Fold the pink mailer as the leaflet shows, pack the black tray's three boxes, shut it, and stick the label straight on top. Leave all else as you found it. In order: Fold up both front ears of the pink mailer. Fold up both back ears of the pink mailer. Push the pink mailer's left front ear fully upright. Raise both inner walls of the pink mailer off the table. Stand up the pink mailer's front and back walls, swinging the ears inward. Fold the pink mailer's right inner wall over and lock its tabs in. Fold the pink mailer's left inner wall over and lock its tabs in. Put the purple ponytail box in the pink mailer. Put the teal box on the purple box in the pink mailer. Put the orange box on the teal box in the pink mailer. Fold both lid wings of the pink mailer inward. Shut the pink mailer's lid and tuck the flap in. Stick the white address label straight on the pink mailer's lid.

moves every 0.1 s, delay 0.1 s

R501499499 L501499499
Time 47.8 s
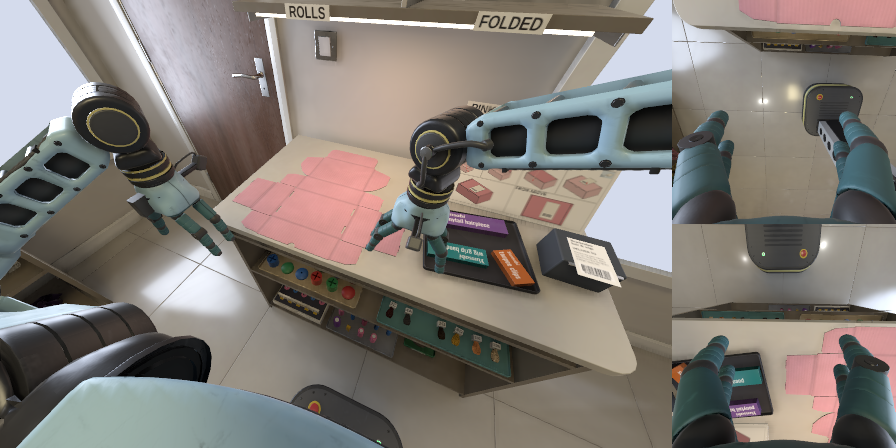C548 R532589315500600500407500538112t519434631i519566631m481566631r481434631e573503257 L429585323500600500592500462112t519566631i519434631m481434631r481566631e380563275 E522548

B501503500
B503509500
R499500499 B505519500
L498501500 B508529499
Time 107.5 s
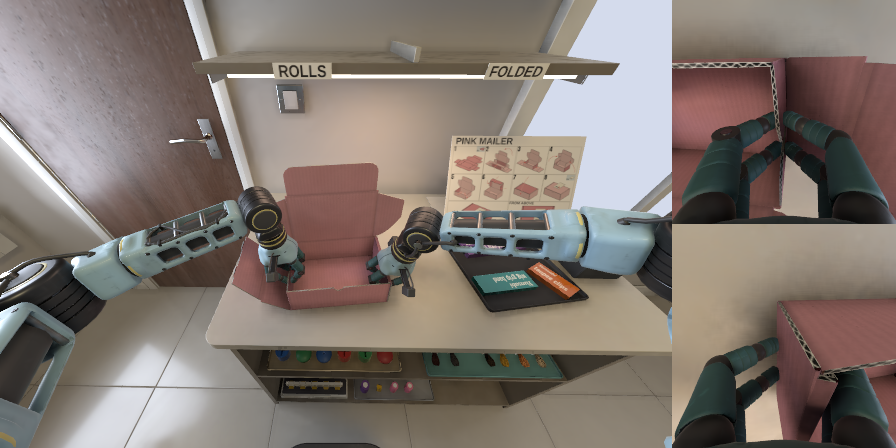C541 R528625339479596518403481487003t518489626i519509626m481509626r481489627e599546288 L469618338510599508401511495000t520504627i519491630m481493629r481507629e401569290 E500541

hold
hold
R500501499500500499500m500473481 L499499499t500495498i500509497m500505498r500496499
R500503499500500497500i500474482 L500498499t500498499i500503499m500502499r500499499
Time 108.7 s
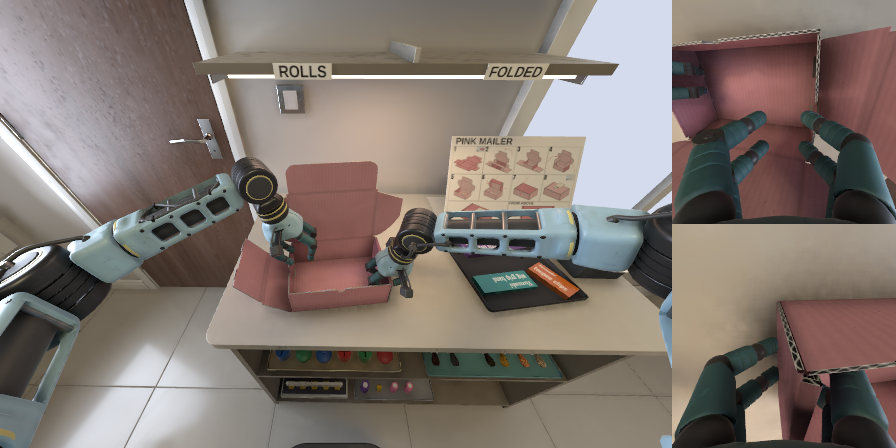C541 R529627339484597518402486487003t518489626i519508626m481508626r481489627e597545290 L481603346534594508406535495037t519526631i519473631m481473631r481526631e405566294 E500541

L577501522501500482500
L580507515501499489500m500499500
L580514510i500499500r500501500
L574521507
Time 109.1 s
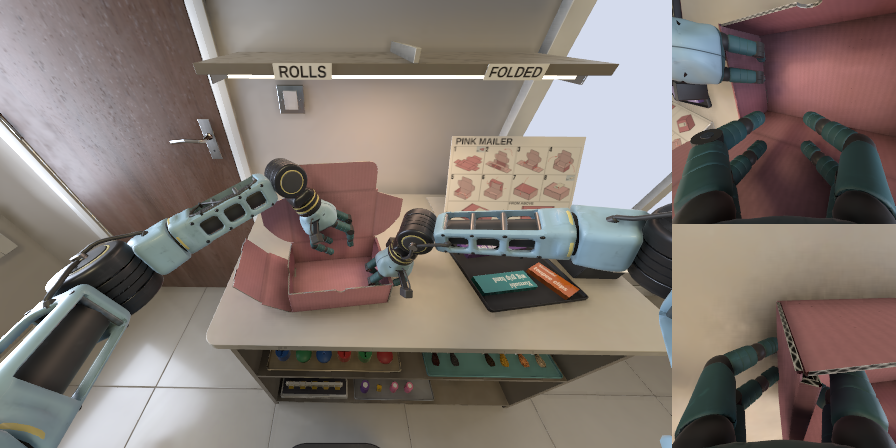C541 R528627339484597518402486487003t518489626i519508626m481508626r481489627e597545290 L507604353549587508413549494039t519527631i519473631m481472631r481527631e422570300 E500541

L552522504
L528520501
L509517499
L501514499
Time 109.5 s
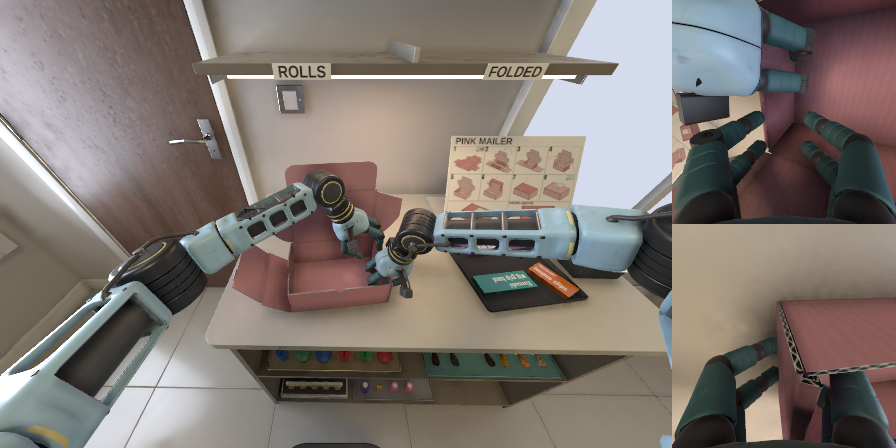C541 R528627339484597518402486487003t518489626i519508626m481508626r481489627e596545290 L520611354549587509413550494040t519527631i519472631m481472631r481528631e433572301 E500541

L499509499
hold
hold
L500505499i500503501
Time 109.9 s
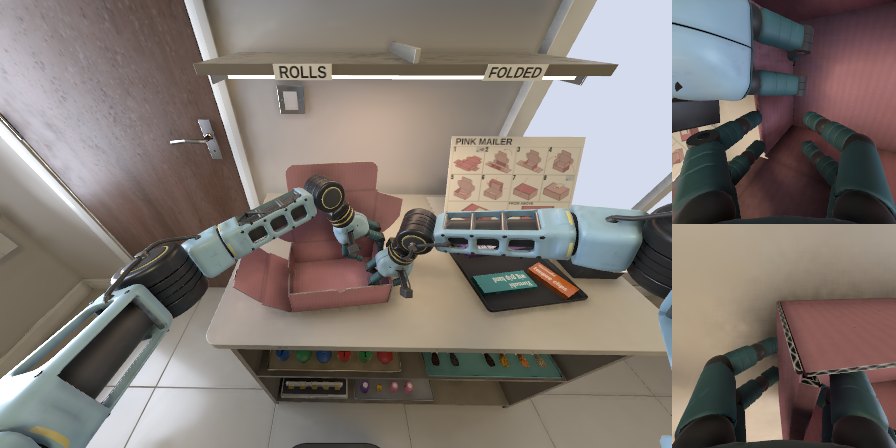C541 R529627340484597518402487487003t518489626i519508626m481508626r481489627e597545290 L520612354550586509414551494042t519527631i519469631m481471631r481528631e433573301 E500541

Li500504501m500502500
Li500505501
Rt500506498i500487493m500485492r500516492 L500506499
R500501499t500501500i500501500m500500499r500500501 L500507499500498502500i500506500m500503500
Rt500498500i500502500m500502500r500498500 L500509499500497502500
R500500499t500496500i500504500m500504500r500496500 L500510499i500507500
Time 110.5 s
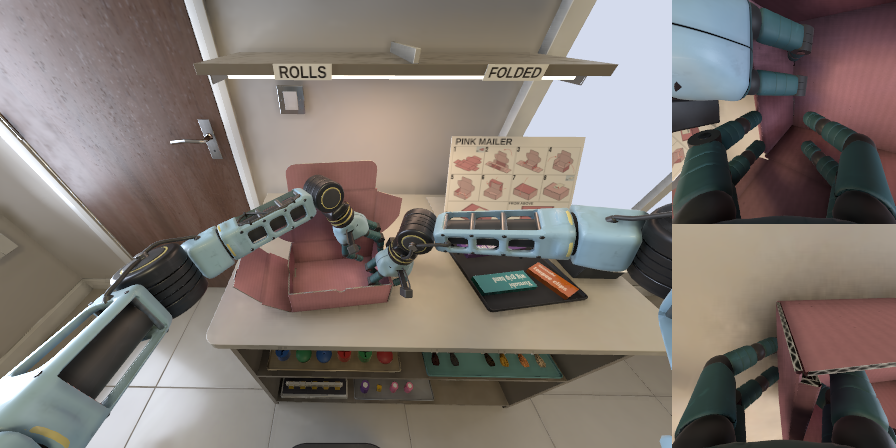C541 R529627340484597518402487487006t518488627i519510626m481510626r481488627e597545290 L520612354550586510414551494042t519527631i519469631m481471631r481528631e432573301 E500541

Rt500490502i500510502m500511502r500490501 L499512499i500507500
Rt500487504i500515504m500516504r500486503 L499513499i500508500
Ri500514504r500489503 L499514500m500504500
R500500500t500493502r500493502 L500515500i500510500
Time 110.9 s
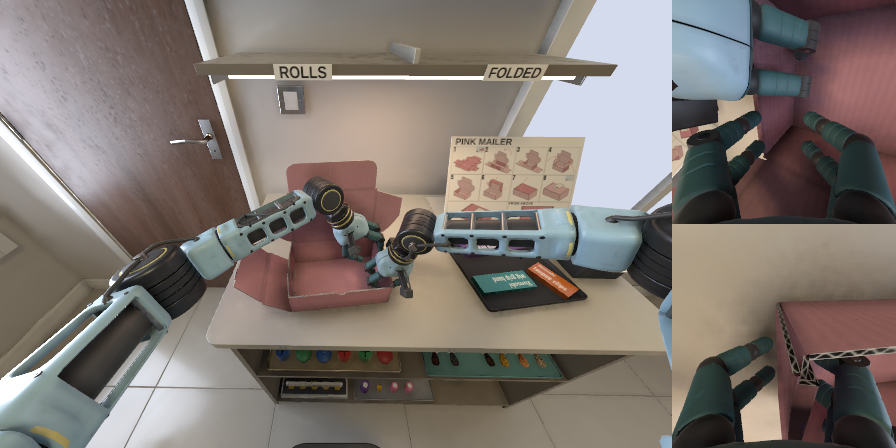C541 R529627340484597518402486487026t518478629i519521629m481522629r481477629e597545290 L520613354551585511415552492043t519527631i519468631m481470631r481528631e432574301 E500541

Rt500493502 L500516500i500511500m500506500
Rt500493502i500502501m500502501r500498501 Li500513501
Rt500493502 L501516500i500514500m500507500
Rt501493502 L501516500i500516500m500508500
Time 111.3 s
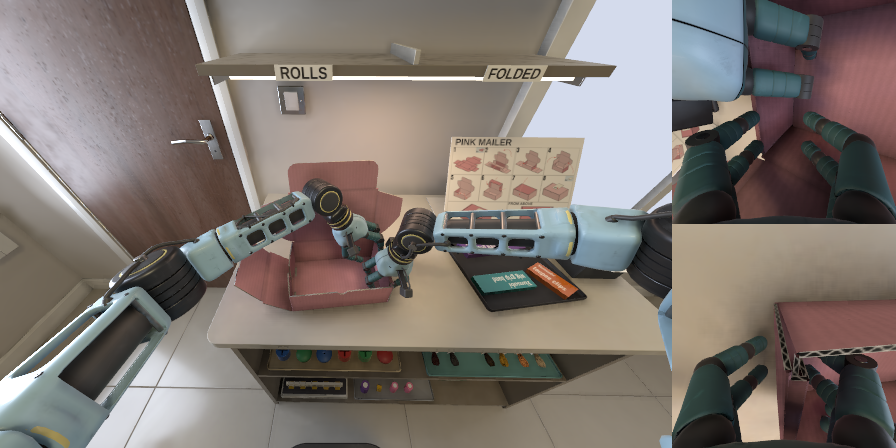C541 R528626340484597518402486487036t518475630i519527631m481527631r481473631e597545291 L520613355552585511415553492045t519527631i519466632m481468631r481528631e432575302 E500541

Rt501493502 Li500517499m500510499
Rt501493501 Li500519499
Rt500493501 L503511500i500520498m500511498e506496502
Rt500493501 L505504500i500521498m500512499
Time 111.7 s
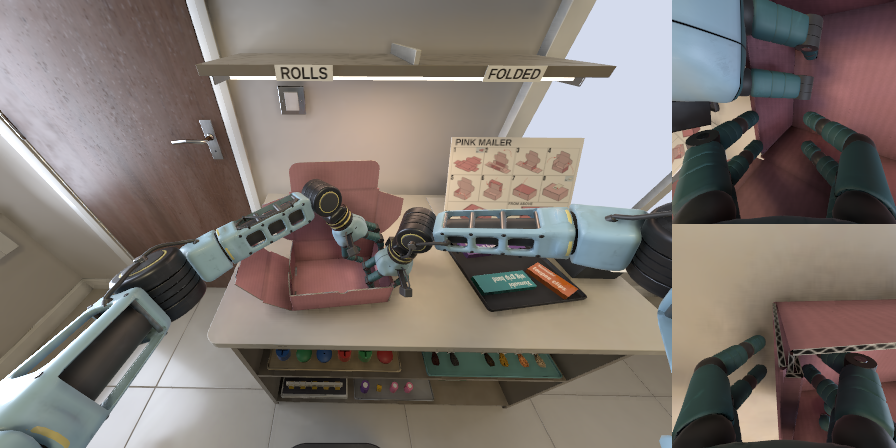C541 R528626340484597518402487487038t519473631i519528631m481528631r481472631e597545291 L520613355553584511416553493045t519527631i519466632m481468631r481528631e432575302 E500541

Rt500493501 L507496501i500521498m500512499
L508487501i500519498
Rt500492501 L495478497
L472467490499500503500m500500499
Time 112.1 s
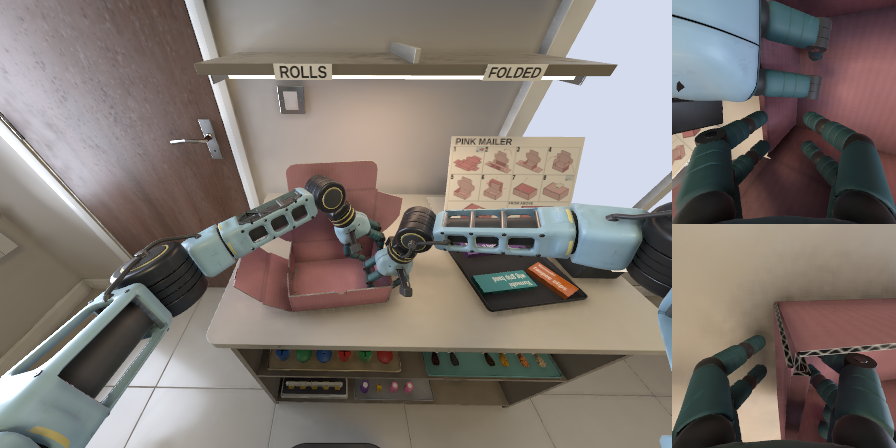C541 R528626339484597518402487487038t519474631i519528631m481528631r481472631e596545290 L521610354550586510414551492031t519527631i519480631m481479631r481528631e433571302 E500541

R501488499 L449463482498500502500i500497500m500494501
R500462499500499500500t500491502 L432467477497500502500i500488501m500493501e439490487
R492440502495499498500t500496501 L425473473i500486501
R479430503485499494500t500504499 L421476470498501502500m500497500
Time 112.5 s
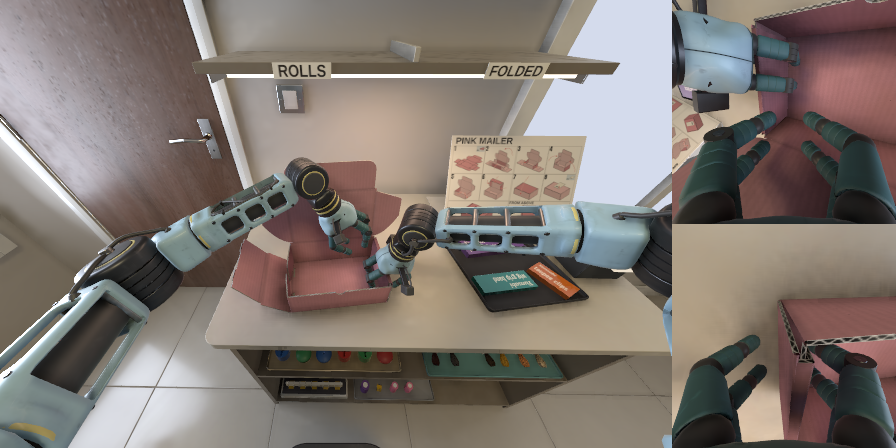C541 R528620339484597517402487487046t519466632i519528631m481528631r481472631e597541288 L505599349548587509413549491032t519528631i519480631m481475631r481528631e416568298 E500541

R461448502482499490500t500506499e444477526 L420478468m500498500
R445482499486500488500t500505499 L419478469500501501500
R445521498492500489500 L420478469502500500500
R461553497497500492500 L420479468504500498500
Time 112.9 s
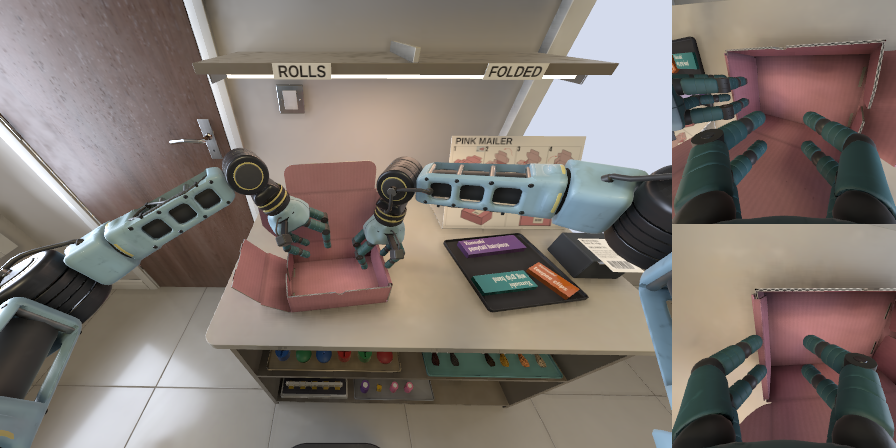C541 R517606340495600501401495488041t519471631i519528631m481528631r481472631e579537297 L480592340548587509413548491039t519528631i519473631m481472631r481528631e395566286 E500541

R481562497t500501500 L420484469504501495500
R494553498501500499500 L419492472503501490500
R500537498 L419504477501502485500
R501523499 L418518482500502480500
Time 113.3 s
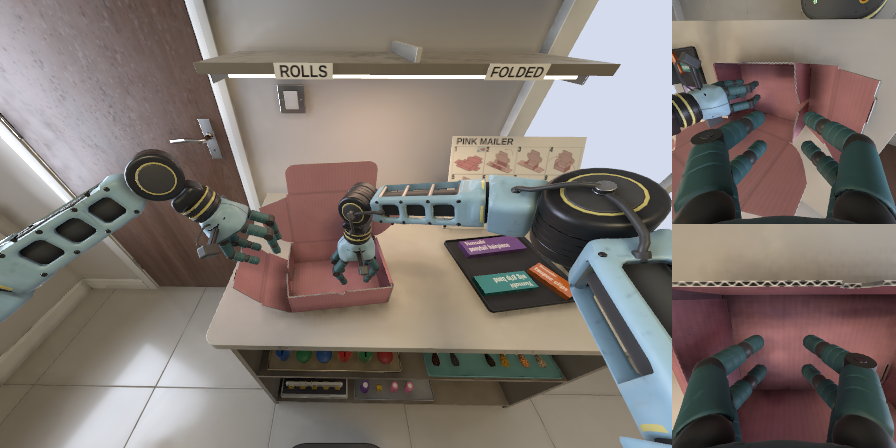C541 R510624339500600499401500488040t519472631i519528631m481528631r481472631e571544301 L454588331554583513417555493039t519528631i519472631m481472631r481528631e377563263 E500541

R501514499 L427535488499502478500
L441553493499501478500
L466565497499500481500
L492572501498500484500
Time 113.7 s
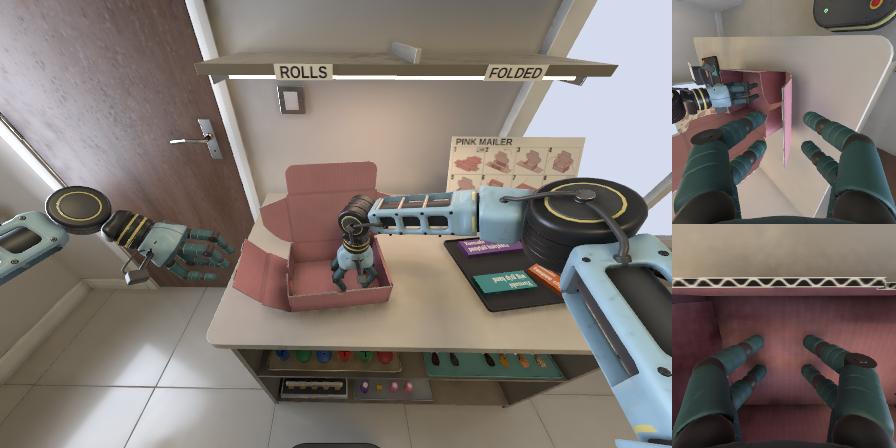C541 R510627340500600500401500488039t519472631i519528631m481528631r481472631e571546302 L433599328573567510433574495039t519528631i519472631m481472631r481528631e372560248 E500541

Ri500501500 L514561502499500489500e505521513
L526539503
Rt499500500m500501500 L533515503
L539496504500499500500
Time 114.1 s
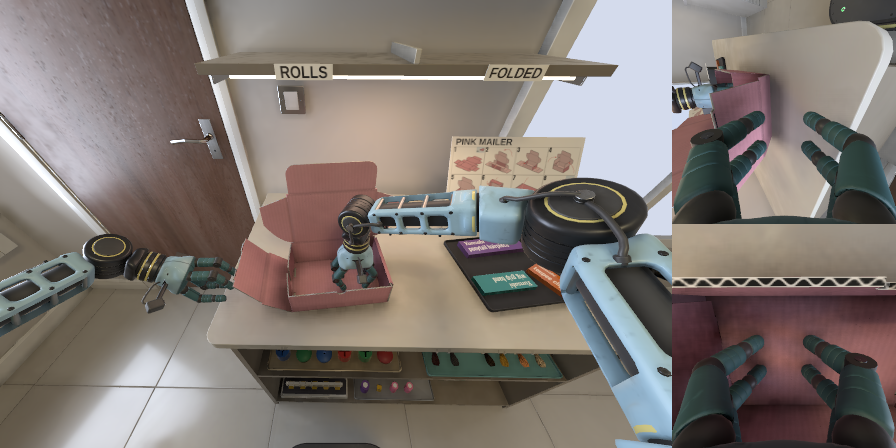C541 R510627340500600500401500488040t519472631i519528631m481528631r481472631e571546302 L436617328581557509443582494039t519528631i519472631m481472631r481528631e374566252 E500541

L543487505
L545484505
L545486505
L543489505
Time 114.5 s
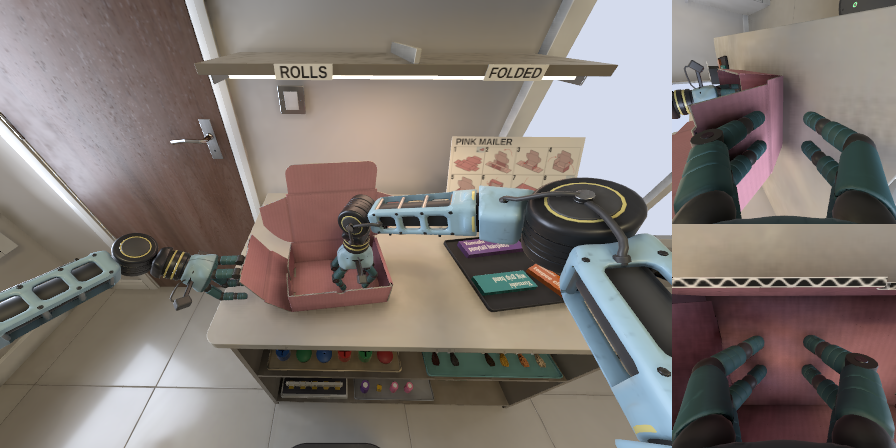C541 R510627340500600500401500488040t518472631i519528631m481528631r481472631e571546302 L449614330581557510443582493039t519528631i519472631m481472631r481528631e375569256 E500541

L539492505
Ri500501501 L536491504500500499500
Rm500501501 L531490504500500497500
L527489503501500495500
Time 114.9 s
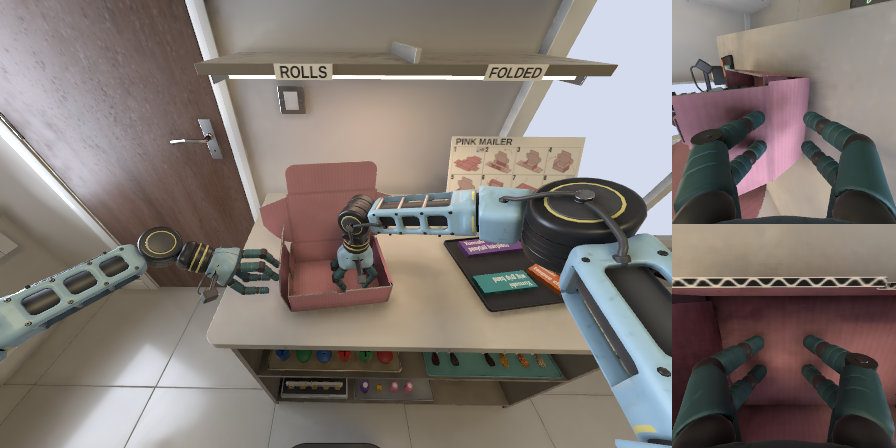C541 R510627340500600500401500488040t518472631i519528631m481528631r481472631e571546302 L462611331582557510443582493039t519528631i519473631m481472631r481528631e378572262 E500541

Rt500500501 L522491502i500499501m500499500
L519494502501500497500
L518498500500500509500
Rt501500500 L519503499501500529500i500497500e512488529
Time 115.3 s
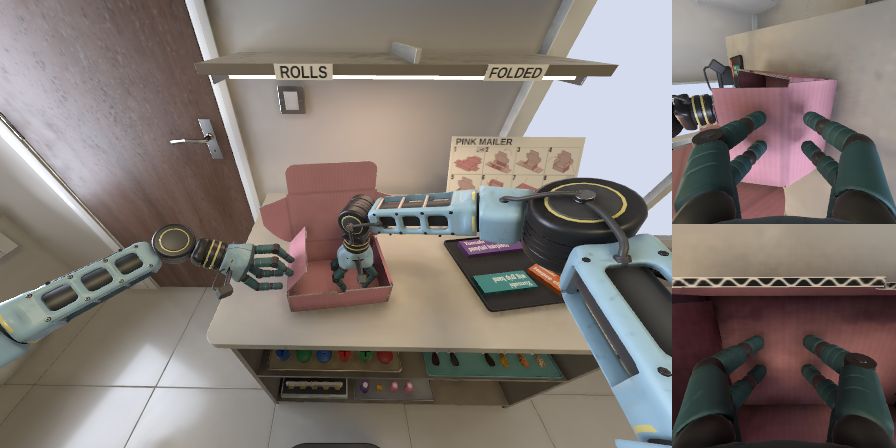C541 R510627340500600500401500488039t518472631i519528631m481528631r481472631e571546302 L469608332584554510447584494038t519528631i519474631m481472631r481528631e380573264 E500541

L519507499503498547500i500497500
Rt501501500 L518511500505496558500i500497500
Ri500502500 L514515503506493559500t500500501
L511519504507492554500t500500501
